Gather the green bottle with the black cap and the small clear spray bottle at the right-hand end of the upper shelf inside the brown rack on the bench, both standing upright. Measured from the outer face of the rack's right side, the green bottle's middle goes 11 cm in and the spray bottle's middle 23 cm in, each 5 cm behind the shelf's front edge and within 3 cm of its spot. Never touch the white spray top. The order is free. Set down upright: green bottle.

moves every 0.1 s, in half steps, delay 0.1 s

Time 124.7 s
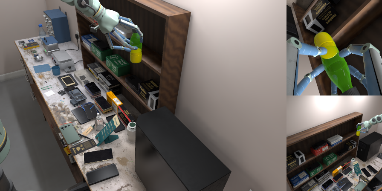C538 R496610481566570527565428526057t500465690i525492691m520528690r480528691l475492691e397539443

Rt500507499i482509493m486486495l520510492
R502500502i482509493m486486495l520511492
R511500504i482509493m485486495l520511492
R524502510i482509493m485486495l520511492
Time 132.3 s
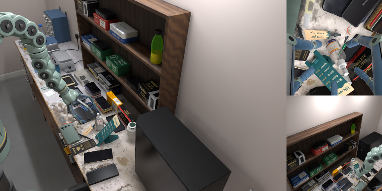C538 R428736501555584503584445506094t500447692i550484692m531543691r469543692l450484692e377619498

R520532501503500479500
R522536501503500483500
R529534502502498488500t500503500i497501500m498498500r502498500l503501500
R527536502501498494500t500505500i495502500m497496500r503496500l505502500
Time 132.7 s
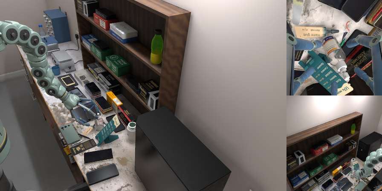C538 R434743501565576504576435505093t500448692i550484692m531543691r469542692l450484692e377631497

R527532502t500505500m497496500r503496500
R525532502502500498500t500505500i495502500m497496500r503496500l505502500
R523530505t500505500i495502500m497496500r503496500l505502500
R521524503502498498500t500505500i495502500m497496500r503496500l505502500
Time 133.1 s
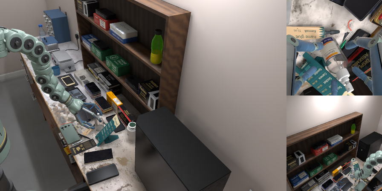C538 R439750501566575504575434504081t500454692i544486692m528538691r473538692l456486692e381639495

R516518502t500505500i495502500m497496500r503496500l505502500
R508510501t500505500i495502500m497496500r503496500l505502500
R502504500t500505500i495502500m497496500r503496500l505502500
Rt500505500i494502500m497496500r503496500l506502500
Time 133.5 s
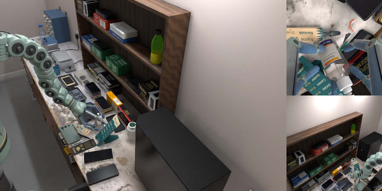C538 R442753502567574505574433505068t500461692i537488692m524533691r476533692l463488692e383642493

Rt500506500i494502500m497496500r503495500l506502500
Rt500501500i494502500m500500499r503495500l506502500
Ri494502500r500499500l506502500
Ri494502500l506502500
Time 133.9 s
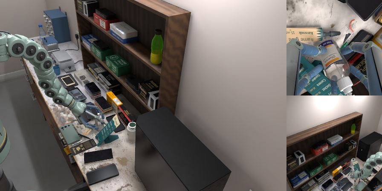C538 R442753502567574505574433505064t500463692i530490692m523532691r478530692l470490692e383642493

Rt500500499i499500499r500500499l506502499
Rt500505499i495502498m498497500r504494498
Rt500509498i488504496m494491498r508489497l511504496
Rt500513497i482506494m490486496r511484495l517505494
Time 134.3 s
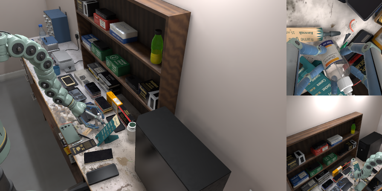C538 R442753502567574505574433505062t500464691i529490692m523532691r478530691l473491692e383642493

Ri481506494
hold
Rm491488497l517505494
hold
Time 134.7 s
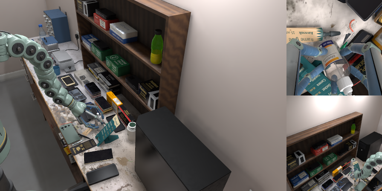C538 R441753502566575505574433505059t500466691i528491691m522531690r479528691l474491691e383642493

R502492500
R502478500498500502500i482506495l516505495
R502458502499500506500t500506499r508489497l517505495
R504436501499498508500m495493499
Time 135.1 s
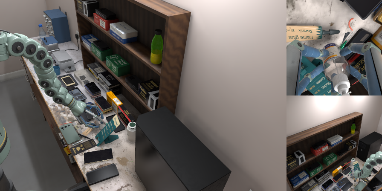C538 R442750502566575505575434505049t500471690i529491691m519526690r482524690l474492691e384637494

R510416500499494508500
R516402498497488509500m495493498r506491497
R526392500499484504500i482505494l516505494
R530390499498480502500i482505494e506396475
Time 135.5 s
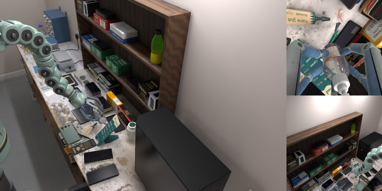C538 R444731502561578509578438510049t500471690i529491692m519526690r482524690l474492691e387615491

R530392495498478500500i481505494l517504494
R531392493498478500500i482505495l516504495
R531392493498480502500i481505494l516504495
R533390493498480500500i481505494m496492498l516504495
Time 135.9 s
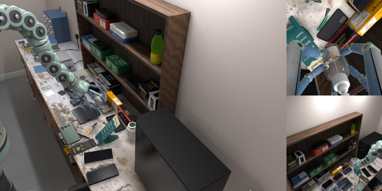C538 R450708502559579519575438523049t500471690i529491692m519526690r482524690l474492691e387594485

R529390493500482500500i481505494m496492498l516504495
R530390499500484500500i481504494m496492498l516503495
R530390499498486500500i481504494m496492498r506491498l517503495
R532388499498486500500i481504494m496492498r506491498l517503495
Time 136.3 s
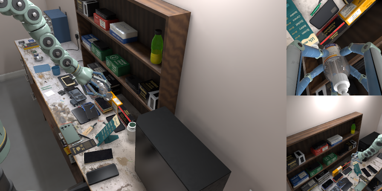C538 R456685501556578526571438533049t500471690i529491692m519526690r482524690l474492691e391573474

R528390498500490502500i481504494m496492498r506491498l517503495
R530388499500494500500i481504494m496492497r506491497l517503494
R533390501500496500500i481504494m496492497r505491497l518503494
R533388501i481504494m497492498r505491497l517503494
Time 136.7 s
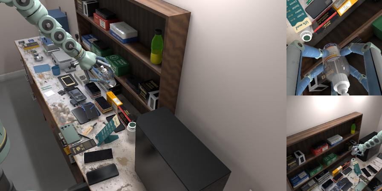C538 R462662501554579529569438537049t500471690i529491692m519526690r482524691l474492691e392556462

R530392497500502500500i481504494m497492498r505491497l517503494
R530388499500504500500i481504494m497492498r505491498l517503495
R531390505500506500500i481504494m497492498r505491498l517502495
R538394508500506500500i480504494m497492498r505491498l517502495
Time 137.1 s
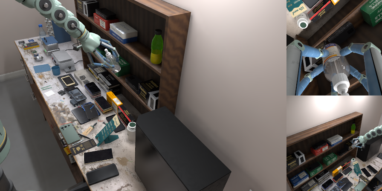C538 R468639501554579529570439536049t500471690i529491692m519526690r482524691l474492691e389544457

R542406512i480503494m497492498r505491497l518502494
R543422516500502498500i480503493m497492498r505491497l518502494
R539444514500502498500i480503493m497492498r505491497l517502494
R528464514i480503494m497492498r505491498l517502495
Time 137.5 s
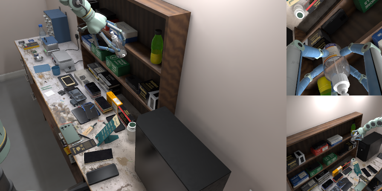C538 R477621503554579527571439535049t500471690i528491691m519526690r482524691l474492691e392540458

R517480507i480503494m497492498r505491498l517502495
R507490503i480503494m497492498r504491497l517502494
Rt500505498i480503494m497492498r505491497l518502494
R500502500i480503494m498492498r504491497l518502494
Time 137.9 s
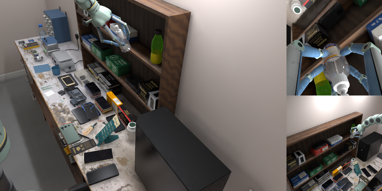C538 R480617504555579527571439534049t500471690i528491691m519526690r482524691l474492691e393540459

R500502500i480503494m498492498r504491498l517502495
Rt500505499i480503494m498492498r504491498l517501495
Ri480503494m498492498r504491498l517501495
R498506500i480503494m498492498r504491498l517502495
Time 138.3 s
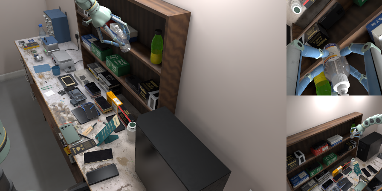C538 R480617504555579527571438534049t500471690i528491691m519526690r482525691l474492691e393540459

R494520501i480503494m498492499r504491498l518502495
R488538500498498502500i480503493m498492498r504491497l518502494
R482556499497498505500i480503493m498492498r504491497l518502494
R476576500497496507500i480503494m498492498r504491497l518501494
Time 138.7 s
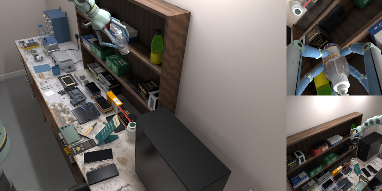C538 R478623504554580527571439535049t500471690i528491691m519526690r482525691l474492691e393542459

R467596499495496509500i480503494m498492498r504491498l517501495
R465602499495496509500i480503494m498492498r504491498l517501495
R464604500495496509500i480502494m498492498r504491498l518501494
R463606498495496509500i480502494m498492498r504491498l518501494
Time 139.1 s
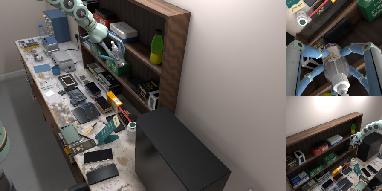C538 R471643504549584525574445539049t500471690i528491691m519526690r482525691l474492691e395550462

R465602499495496509500i480502494m498492499r504491498l518501495
R465602499495494509500i480502494m498492499r504491498l518501495
R465604499495494509500i480502494m498492498r504491498l518501494
R463604498495496509500i480502494m498492498r504491498l518501494
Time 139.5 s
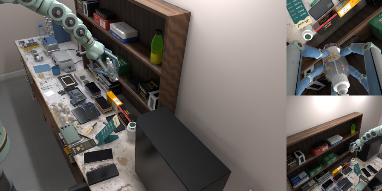C538 R462669504542588524576452544049t500471690i528491691m519527690r482525691l474492691e399562466

R465602499497496507500i480502494m498492498r503491498l518501494
R463604498495496509500i480502494m498492498r503491498l518501495
R463606498495496509500i480502494m498492498r503491498l518501495
R465602499495496507500i480502494m499492498r503491498l518501495
